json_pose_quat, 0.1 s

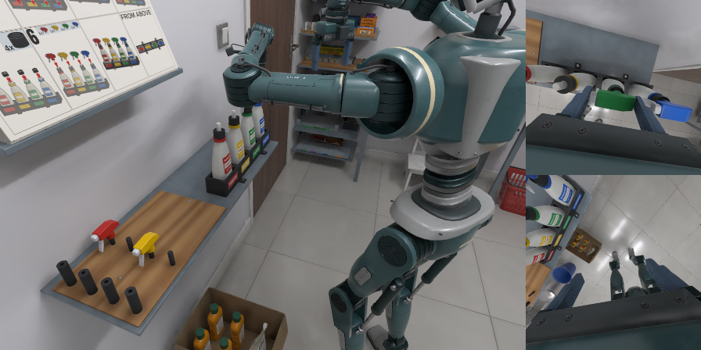R 409 68 356, 0 0 -100, 0 -100 0, 110. L 562 291 237, 21 18 -96, 64 -77 0, 73. Base. Camera -355 739 611, 72 -41 -56, -49 -87 1
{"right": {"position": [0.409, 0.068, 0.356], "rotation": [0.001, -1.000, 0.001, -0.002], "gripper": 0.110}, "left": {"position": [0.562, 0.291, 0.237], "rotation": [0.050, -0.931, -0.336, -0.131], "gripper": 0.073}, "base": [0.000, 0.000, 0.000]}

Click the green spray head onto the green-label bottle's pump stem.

{"right": {"position": [0.411, 0.069, 0.355], "rotation": [0.001, -1.000, 0.001, -0.001]}, "left": {"position": [0.563, 0.292, 0.236], "gripper": 0.062}}
